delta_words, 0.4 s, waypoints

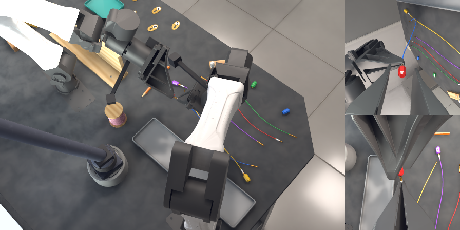R -66 925 513, -47 84 25, 47 0 88, 2. L -94 920 528, 82 39 -43, -6 79 61, 36. Camera 1073, -8 89 45, 100 9 0

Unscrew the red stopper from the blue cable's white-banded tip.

R right 0 tipaway 0 close 2 L down 2 near 1 tipaway 42 cw 20 tipright 22
